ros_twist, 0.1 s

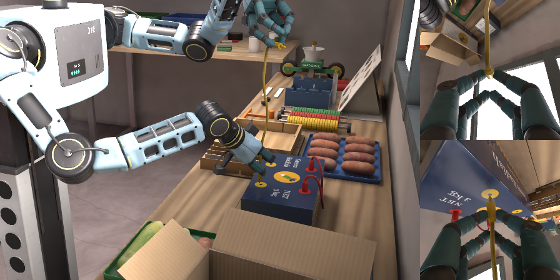R 597 27 166, 41 60 -69, -79 61 6, 7, tips 18 -9 130, 19 14 132, -19 5 130, -19 -5 130. L 621 -3 487, 53 -52 -67, 70 71 0, 9, tips 18 12 131, 19 -13 131, -19 -6 130, -19 6 130. Base. Camera 801 -989 635, -30 88 -37, 95 32 0

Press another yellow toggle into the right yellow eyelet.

right_twist: {linear: {x: 0.010, y: 0.009, z: -0.013}, angular: {x: 0.00, y: 0.00, z: 0.00}}
right_gripper: {position: 0.000}
right_thumb: {thumb_x: 0.000, thumb_y: 0.000, thumb_z: 0.000}
right_index: {index_x: 0.000, index_y: 0.000, index_z: 0.000}
right_middle: {middle_x: 0.000, middle_y: 0.000, middle_z: 0.000}
right_ring: {ring_x: 0.000, ring_y: 0.000, ring_z: 0.000}
left_twist: {linear: {x: 0.002, y: 0.003, z: -0.019}, angular: {x: 0.00, y: 0.00, z: 0.00}}
left_gripper: {position: 0.000}
left_thumb: {thumb_x: 0.000, thumb_y: 0.000, thumb_z: 0.000}
left_index: {index_x: 0.000, index_y: 0.000, index_z: 0.000}
left_middle: {middle_x: 0.000, middle_y: 0.000, middle_z: 0.000}
left_ring: {ring_x: 0.000, ring_y: 0.000, ring_z: 0.000}
cmd_vel: {linear: {x: 0.000, y: 0.000}, angular: {z: 0.00}}
